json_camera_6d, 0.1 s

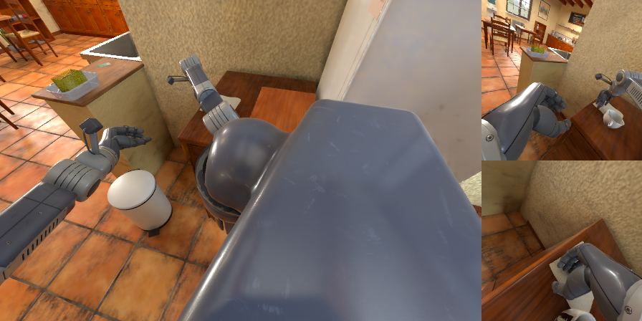R -181 -263 880, 13 74 66, -11 -65 75, 30, tips 15 24 125, 21 69 125, 4 69 125, -13 70 122, -28 72 109. L -304 -76 554, 50 -21 84, 79 51 -34, 22, tips 15 -28 125, 21 -66 125, 4 -65 125, -12 -66 122, -27 -68 109. Camera 528, 0 -64 -76
{"right": {"position": [-0.181, -0.263, 0.880], "rotation": [-0.984, 0.176, 0.002, -0.115, -0.651, 0.750], "gripper": 0.030, "thumb": [0.015, 0.024, 0.125], "index": [0.021, 0.069, 0.125], "middle": [0.004, 0.069, 0.125], "ring": [-0.013, 0.070, 0.122], "little": [-0.028, 0.072, 0.109]}, "left": {"position": [-0.304, -0.076, 0.554], "rotation": [0.360, -0.831, -0.424, 0.788, 0.514, -0.338], "gripper": 0.022, "thumb": [0.015, -0.028, 0.125], "index": [0.021, -0.066, 0.125], "middle": [0.004, -0.065, 0.125], "ring": [-0.012, -0.066, 0.122], "little": [-0.027, -0.068, 0.109]}}

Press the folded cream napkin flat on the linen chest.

{"right": {"position": [-0.180, -0.271, 0.868], "rotation": [-0.983, 0.182, 0.006, -0.114, -0.639, 0.761], "gripper": 0.031, "thumb": [0.015, 0.024, 0.125], "index": [0.022, 0.070, 0.125], "middle": [0.003, 0.070, 0.125], "ring": [-0.013, 0.070, 0.122], "little": [-0.027, 0.072, 0.109]}, "left": {"position": [-0.304, -0.076, 0.554], "rotation": [0.360, -0.831, -0.424, 0.788, 0.514, -0.338], "gripper": 0.022, "thumb": [0.015, -0.029, 0.124], "index": [0.021, -0.065, 0.125], "middle": [0.004, -0.065, 0.125], "ring": [-0.012, -0.066, 0.122], "little": [-0.027, -0.068, 0.109]}}
